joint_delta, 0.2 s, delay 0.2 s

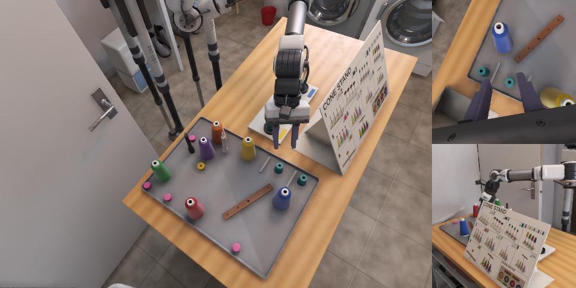R joints -53 107 91 106 82 55 -17, 812 -75 177, 40 -31 -87, -61 -79 0, 38. Torso joints 687. Base. Camera 1020 -397 820, -45 23 -86, 60 79 -11

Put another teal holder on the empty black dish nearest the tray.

R520448591513605432445500 B500500500
